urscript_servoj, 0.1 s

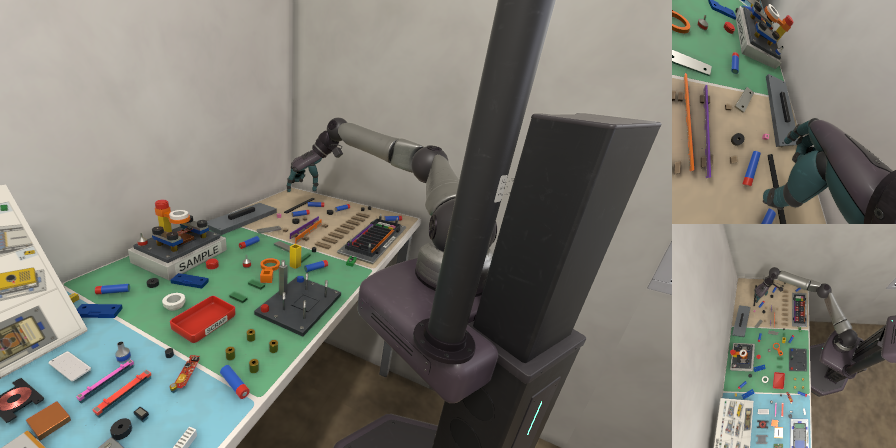R joints 35 84 94 50 -59 71 -67, 731 -3 106, 17 -4 -98, 24 97 0, 52, tips 15 2 125, 15 92 126, 6 44 74, -10 40 66, -22 39 60. Torso joints 619. Base. Camera -301 518 487, 77 -50 -41, -52 -85 6
servoj([0.6116, 1.4653, 1.6446, 0.8759, -1.0368, 1.2460, -1.1738])
rq_move(118)
set_thumb([0.015, 0.002, 0.125])
set_index([0.015, 0.092, 0.126])
set_middle([0.006, 0.044, 0.074])
set_ring([-0.010, 0.040, 0.066])
set_little([-0.022, 0.039, 0.060])
set_torso([0.619])
set_base([0.000, 0.000, 0.0000])

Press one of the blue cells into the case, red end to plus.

servoj([0.5802, 1.5346, 1.6432, 0.8083, -1.0215, 1.2843, -1.3819])
set_thumb([0.015, 0.001, 0.125])
set_index([0.015, 0.093, 0.126])
set_little([-0.021, 0.038, 0.059])
set_torso([0.617])
